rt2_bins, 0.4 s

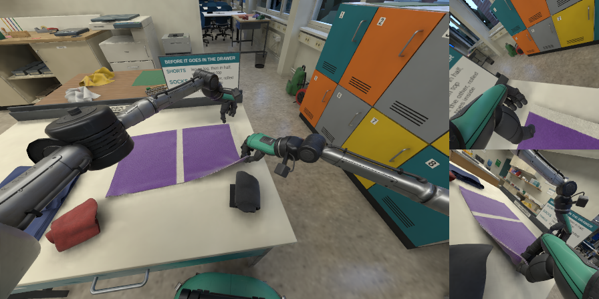R 523 -23 819, 15 35 -93, 55 75 37, 0, tips 18 37 125, 21 51 126, 5 46 125, -13 46 122, -28 49 110. L 731 54 846, 1 0 -100, -87 49 0, 45, tips 15 -17 124, 21 -76 125, 4 -77 125, -12 -77 121, -28 -79 109. Base. Head 6 36. Camera 172 8 1232, 68 8 -73, 10 -100 -2

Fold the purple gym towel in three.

0 128 128 128 128 128 128 255 128 128 128 128 128 128 128 128 128 128 128 128 128 128 128 127 128 104 128 128 128 136 128 128 128 128 128 128 128 128 128 128 128 128 128 128 128 128 128 128 128 128
